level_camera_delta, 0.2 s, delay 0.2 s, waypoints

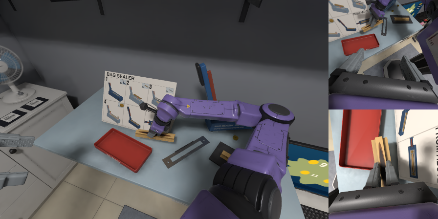R -61 505 423, -39 90 19, 24 -11 97, 18. L -315 284 165, 69 62 37, 50 -3 -87, 94. Base. Camera 1452, 0 65 76, 100 0 0

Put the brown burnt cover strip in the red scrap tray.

R378532481494524512491 L498501500500500500500 B500500500
